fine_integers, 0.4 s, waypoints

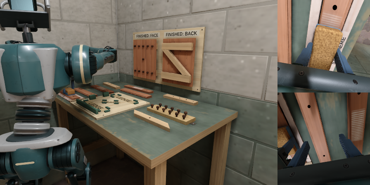R 575 -171 112, 0 1 -100, 50 -87 -1, 72. L 497 -51 42, 1 0 -100, -50 86 0, 51. Base. Camera -856 -307 361, 95 -18 -26, -19 -98 -1
57485,-17128,11221,-30282,-8122,43,7221,49653,-5115,4177,-8168,30249,15,5086,0,0,0

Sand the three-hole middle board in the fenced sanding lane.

57511,-17169,11227,-30273,-8120,40,7221,49665,-5026,3276,-8155,30306,69,4115,-37,-10,-7
